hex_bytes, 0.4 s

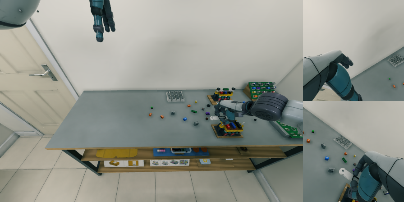R 404 522 390, -1 100 0, -11 0 99, 6, tips 25 38 132, 27 74 135, 9 56 79. L -168 94 465, 0 100 0, 2 0 -100, 119, tips 21 14 152, 30 -130 154, 6 -130 154. Base. Camera 646, 0 70 72, 100 0 0

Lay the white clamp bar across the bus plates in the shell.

4BF73C80E7F97FF83CFFF800800800800800800800800800800800800800800800000800800800800800800800800800800800800
